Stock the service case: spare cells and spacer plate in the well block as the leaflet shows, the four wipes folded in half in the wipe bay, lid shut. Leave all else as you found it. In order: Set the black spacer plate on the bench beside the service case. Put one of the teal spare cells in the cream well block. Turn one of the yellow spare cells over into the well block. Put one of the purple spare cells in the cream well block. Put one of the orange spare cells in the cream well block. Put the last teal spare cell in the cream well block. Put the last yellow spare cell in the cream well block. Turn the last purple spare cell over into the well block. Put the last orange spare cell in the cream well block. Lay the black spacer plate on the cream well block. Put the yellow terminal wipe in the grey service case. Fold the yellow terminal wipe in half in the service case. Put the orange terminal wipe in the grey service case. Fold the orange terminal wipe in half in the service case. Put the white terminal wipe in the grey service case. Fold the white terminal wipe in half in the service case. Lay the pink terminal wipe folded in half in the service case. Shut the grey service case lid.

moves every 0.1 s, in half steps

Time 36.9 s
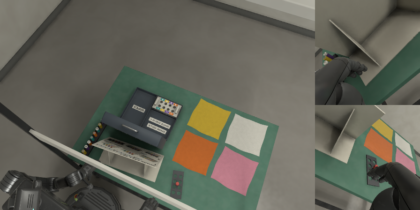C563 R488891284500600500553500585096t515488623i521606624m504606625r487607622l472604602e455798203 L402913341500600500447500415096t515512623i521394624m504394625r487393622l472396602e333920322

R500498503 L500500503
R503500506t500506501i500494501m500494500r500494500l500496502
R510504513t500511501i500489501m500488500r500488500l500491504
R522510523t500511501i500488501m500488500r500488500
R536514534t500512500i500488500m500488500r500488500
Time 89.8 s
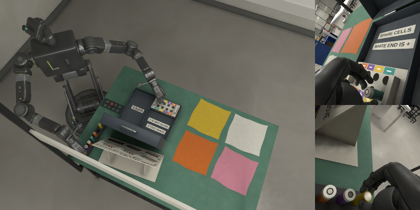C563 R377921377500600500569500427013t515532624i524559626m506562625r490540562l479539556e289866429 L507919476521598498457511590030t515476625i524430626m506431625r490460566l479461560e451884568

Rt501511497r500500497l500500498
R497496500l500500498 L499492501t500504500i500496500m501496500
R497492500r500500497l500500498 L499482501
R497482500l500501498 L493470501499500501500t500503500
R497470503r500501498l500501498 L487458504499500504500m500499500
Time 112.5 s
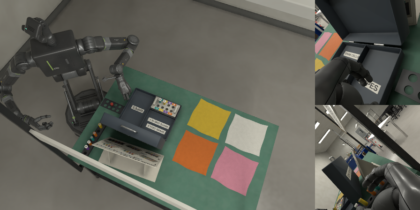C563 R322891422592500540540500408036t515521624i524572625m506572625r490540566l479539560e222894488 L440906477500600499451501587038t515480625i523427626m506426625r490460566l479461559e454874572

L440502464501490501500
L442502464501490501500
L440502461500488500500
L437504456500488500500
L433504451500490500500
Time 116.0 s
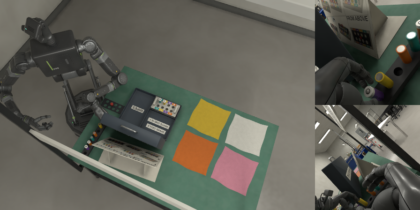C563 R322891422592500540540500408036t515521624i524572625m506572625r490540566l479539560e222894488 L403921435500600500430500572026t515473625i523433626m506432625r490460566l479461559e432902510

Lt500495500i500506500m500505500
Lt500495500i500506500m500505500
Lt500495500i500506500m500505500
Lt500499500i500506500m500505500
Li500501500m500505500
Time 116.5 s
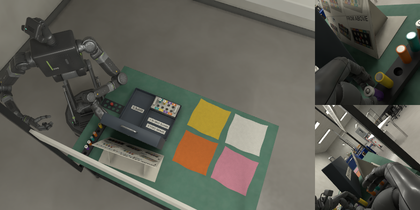C563 R322891422592500540540500408036t515521624i524572625m506572625r490540566l479539560e222894488 L403921435500600500430500572016t515470625i524440626m506439626r490460566l479461559e432902510

Lt500500499i500500499m500506500
Lt501494498i499504498m500501499
Lt501488497i499508498m500502498r500499498l500500499
Lt501485496i499508498m500502497r500500497l500500497
Lt501487497m500504498
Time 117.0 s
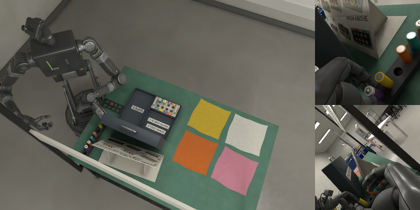C563 R322891422592500540540500408036t515521624i524572625m506572625r490540566l479539560e222894488 L403921434500600500430500572013t514469624i524440626m506440625r490460564l479461558e432902510

Li498508498r500500497
Lr500500497l501499498
Lt502488497l501499498
Li499509497r500500497l501499498
Lt502487496l500500498
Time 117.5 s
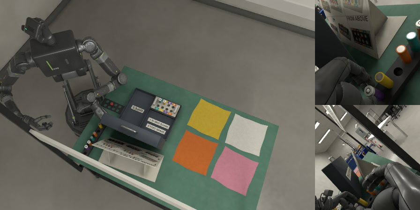C563 R322891422592500540540500408036t515521624i524572625m506572625r490540566l479539560e222894488 L403921434500600500430500572013t514468625i524440626m506441625r490460560l479460554e432902510

L501498501m500505498r500499497l500500498
L501494501t503486496i498509497l500500498
L501486501l500499498
L500476500r499499499
L500466500i497510497r499499499
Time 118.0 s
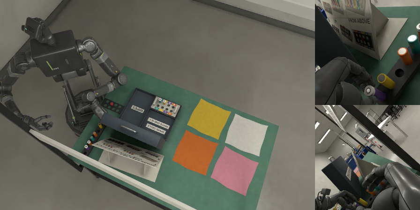C563 R322891422592500540540500408036t515521624i524572625m506572625r490540566l479539560e222894488 L403917435500600500430500572012t514468624i525440626m506441625r490459557l479459552e432902509

L499450501e507480473
L496438504500502500500t503484495i497511496m500505498r500499499l500499499e543442461
L500434508e580394456
L510438521500502500500r500498499e584384471
L522452537501506501500e572410505
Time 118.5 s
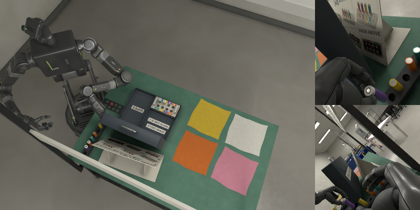C563 R322891422592500540540500408036t515521624i524572625m506572625r490540566l479539560e222894488 L404901438500600499432501573012t515468624i524440626m506441625r490457556l478458551e445883500

L532468550501510501500e568428537
L543482561501514501500e570436569
L550492568501516501500e567446594
L556498568501518501500e556456611
L560500561500518500500
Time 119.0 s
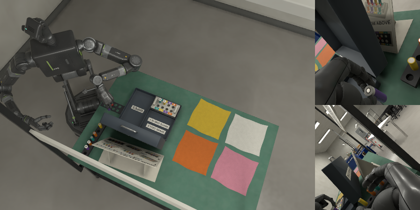C563 R322891422592500540540500408036t515521624i524572625m506572625r490540566l479539560e222894488 L417898455500600500443500582012t515468624i524440626m506441625r490457556l478458551e463866521

L567500552500520500500
L572498542500520500500
L579496535500520500500
L583498528500518500500
L586498525500514500500
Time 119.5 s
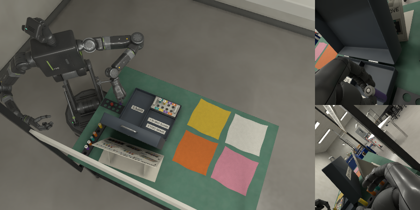C563 R322891422592500540540500408036t515521624i524572625m506572625r490540566l479539560e222894488 L438899465500600500459500591012t515468624i524440626m506441625r490457556l478458551e468847554

L585498526500508500500
L582498526
L583498525
L582498523500498500500
L585498523
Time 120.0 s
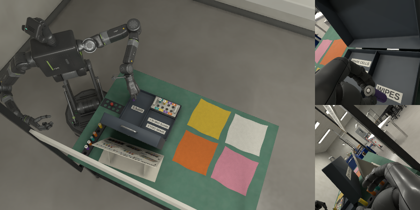C563 R322891422592500540540500408036t515521624i524572625m506572625r490540566l479539560e222894488 L461898473500600500460500592012t515468624i524440626m506441625r490457556l478458551e463831570

L585500518499498499500
L585500509497496497500
L586498502499496496500
L585498498499498493500
L584500494497498491500
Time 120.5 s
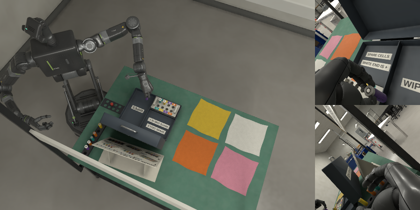C563 R322891422592500540540500408036t515521624i524572625m506572625r490540566l479539560e222894488 L485899475504600498458503591012t515468624i524440626m506441625r490457556l478458551e462827572

L586498491497498491500
L584498491497498491500
L584500491497498491500
L582500492499498493500
L578498491499498493500
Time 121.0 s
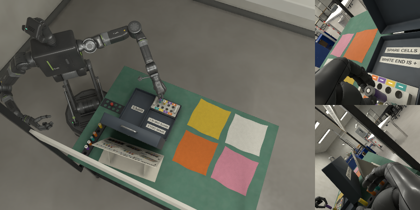C563 R322891422592500540540500408036t515521624i524572625m506572625r490540566l479539560e222894488 L508899473510599496457508590012t515468624i524440626m506441625r490457556l478458551e464833567

L568498489499498493500t504484495m500504498
L557502489
L543500489
L530500490
L518498493
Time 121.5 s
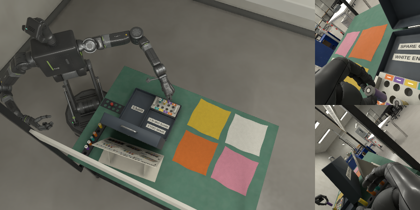C563 R322891422592500540540500408036t515521624i524572625m506572625r490540566l479539560e222894488 L521900470512599496457509590012t515468624i524440626m506441625r490457556l478458551e467841561

L509498494
L503498497
hold
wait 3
L496496499
L494496497
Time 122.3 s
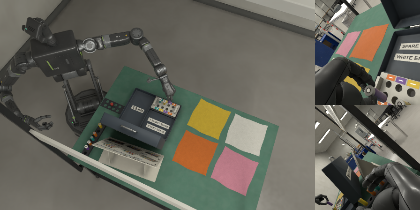C563 R322891422592500540540500408036t515521624i524572625m506572625r490540566l479539560e222894488 L522900470513599496457509590012t515468624i524440626m506441625r490457556l478458551e467842560

hold
hold
L499500499497500500500
L499504499
L499510499496500501500i498512496m500503499
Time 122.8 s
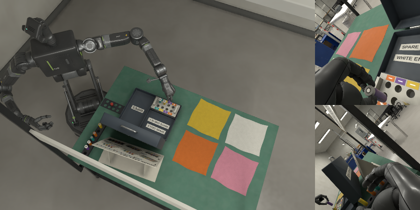C563 R322891422592500540540500408036t515521624i524572625m506572625r490540566l479539560e222894488 L522900470513599495457510590012t515468624i524440626m506441625r490457556l478458551e467842560

L499514499494500503500
L499520499
L499526499499500501500
L497530500499502501500
L500528500
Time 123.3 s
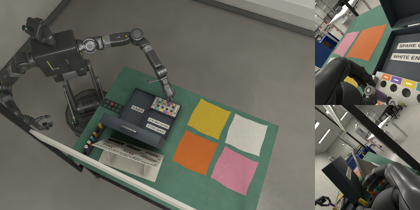C563 R322891422592500540540500408036t515521624i524572625m506572625r490540566l479539560e222894488 L522907470511599491457513589012t515468624i525440626m506441625r490457556l478458551e467843559

L499524499
L497522497
L499514499
L499506499
L499500499
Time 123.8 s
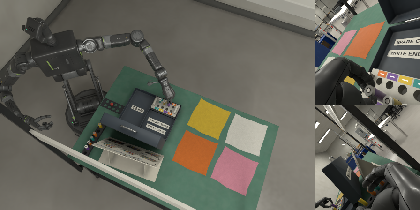C563 R322891422592500540540500408036t515521624i524572625m506572625r490540566l479539560e222894488 L522912470510599491457513590012t515468624i525440626m506441625r490457556l478458551e467845558

hold
hold
L497498500500498500500
L499500501
L499500501
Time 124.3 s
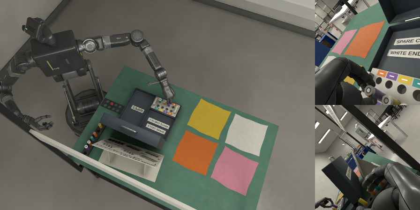C563 R322891422592500540540500408036t515521624i524572625m506572625r490540566l479539560e222894488 L522913470510599491456513589012t515468624i525440626m506441625r490457556l478458551e467845558

L497500500
L497500500500500503500
L499500499501500504500
L503500497503500509500
L507502496506500511500
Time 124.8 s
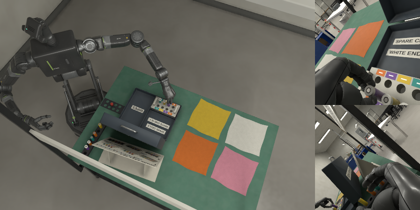C563 R322891422592500540540500408036t515521624i524572625m506572625r490540566l479539560e222894488 L522913470506600492456510589012t515468624i525440626m506441625r490457556l478458551e467846557

L509504494504500513500
L507504496504500513500i497513495
L503504497
hold
hold
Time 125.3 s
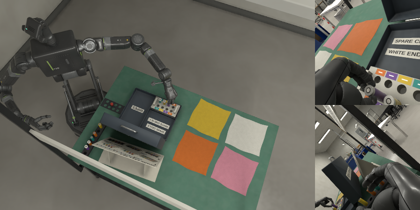C563 R322891422592500540540500408036t515521624i524572625m506572625r490540566l479539560e222894488 L524913470499600494455505589012t515468624i525440626m506441625r490457556l478458551e468849553

L500500497501502504500
L504498496503502509500
L511498494504500513500
L511500494506500514500
L506498494504500510500
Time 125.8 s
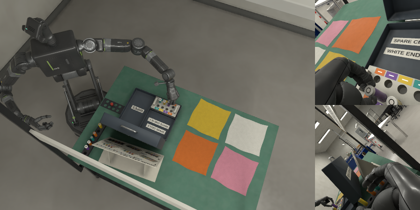C563 R322891422592500540540500408036t515521624i524572625m506572625r490540566l479539560e222894488 L525914469489599498456497590012t515468624i525440626m506441625r490457556l478458551e468853547

L500496497
L496498501499500496500
L494498503497500489500
L491500503497500489500
L490500501497500491500
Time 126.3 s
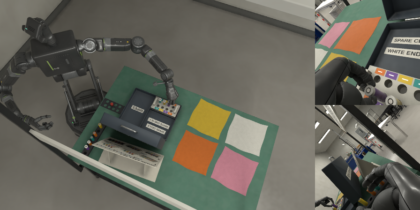C563 R322891422592500540540500408036t515521624i524572625m506572625r490540566l479539560e222894488 L525914469494600496456501590012t515468624i525440626m506441625r490457556l478458551e468852550

hold
hold
L499498499
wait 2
L499498499
L499500499
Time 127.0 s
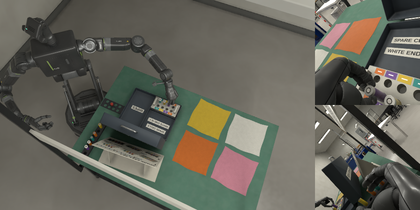C563 R322891422592500540540500408036t515521624i524572625m506572625r490540566l479539560e222894488 L524914469496600496456502590012t515468624i525440626m506441625r490457556l478458551e468852551

L496504499499500499500
L496508499
L497510500
L499510499
L499510499
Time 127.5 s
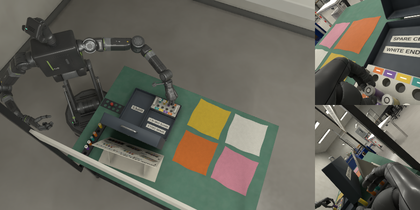C563 R322891422592500540540500408036t515521624i524572625m506572625r490540566l479539560e222894488 L524917469496600495456503590012t515468624i525440626m506441625r490457556l478458551e468852551

L496508499500500497500
L496504499
L499500499
hold
hold
